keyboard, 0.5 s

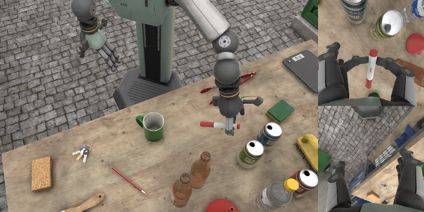R -237 725 702, 0 100 0, 94 0 -35, 126, tips 0 -75 145, 23 74 147, 0 74 147, -23 74 147. L 252 761 417, 25 93 -28, -34 -19 -92, 12, tips 0 19 128, 23 -79 145, 0 -11 130, -23 -79 145. Camera 880, 0 83 55, 100 0 0

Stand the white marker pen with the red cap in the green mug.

L> a40 r31 s13 k10 e18 l4 x12
